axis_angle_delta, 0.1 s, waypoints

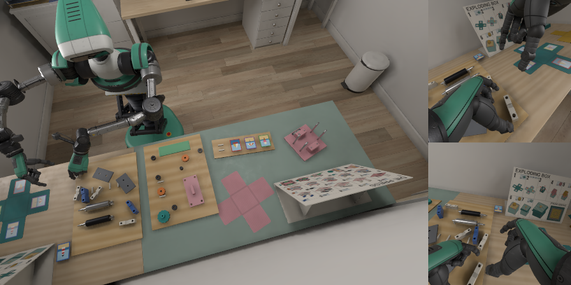R 660 -211 162, 4 44 -90, 100 -9 0, 56, tips 15 -2 124, 15 95 125, 6 44 74, -10 40 66, -22 39 59. L 610 -143 71, -7 -43 -90, -99 16 0, 57, tips 15 2 125, 15 -95 125, 6 -43 74, -10 -40 66, -22 -39 60. Base. Camera 978 552 1021, -43 0 -90, 7 100 -4

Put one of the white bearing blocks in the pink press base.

right position: 0.0 0.0 0.0; rotation: -0.82 0.57 -0.01 0.5; gripper: 5.6; thumb: 0.0 0.0 0.0; index: 0.0 0.0 0.0; middle: -0.1 0.0 -0.1; ring: 0.0 0.0 0.0; little: 0.1 0.0 0.0
left position: -0.1 -0.8 -1.8; rotation: 0.86 0.19 0.46 1.0; gripper: 5.7; thumb: -0.1 0.0 -0.1; index: -0.1 -0.1 -0.1; middle: 0.0 0.0 0.0; ring: 0.0 0.0 0.0; little: 0.0 0.0 0.0
